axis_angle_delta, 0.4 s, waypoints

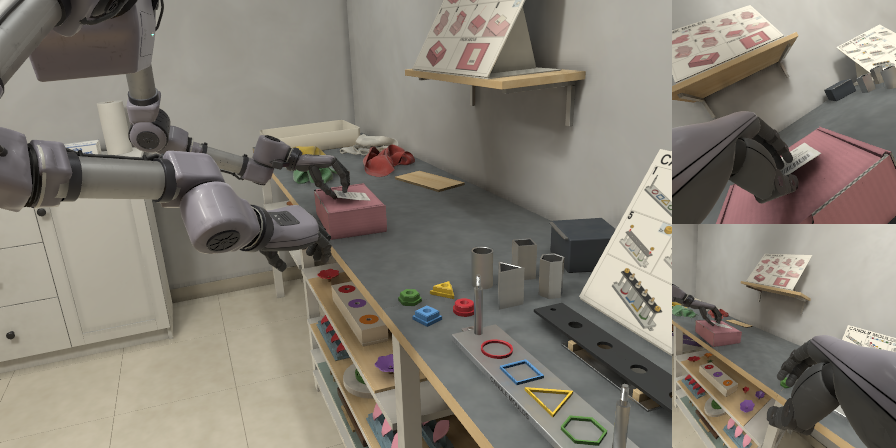R 271 -244 972, 13 51 -85, 87 35 34, 36, tips 15 21 125, 23 72 125, 5 72 125, -13 73 122, -34 73 109. L 468 349 896, 42 -24 -87, -87 15 -46, 16, tips 15 -30 125, 22 -61 125, 5 -61 125, -12 -62 122, -31 -62 109. Base. Camera 191 -1097 1318, 17 93 -33, 98 -20 -8

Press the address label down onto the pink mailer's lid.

right position: 0.0 0.0 0.0; rotation: 0.31 -0.78 -0.54 0.2; gripper: 3.6; thumb: 0.0 0.1 0.0; index: 0.0 0.0 0.0; middle: 0.0 0.0 -0.1; ring: 0.0 0.0 0.0; little: 0.0 0.0 0.0
left position: 0.0 0.0 -0.1; rotation: 0.76 0.51 -0.40 9.5; gripper: 1.5; thumb: 0.0 -0.1 -0.1; index: 0.0 0.0 0.0; middle: 0.0 0.1 0.0; ring: 0.0 0.0 0.0; little: 0.0 0.1 0.0
base: 0.0 0.0 0.0
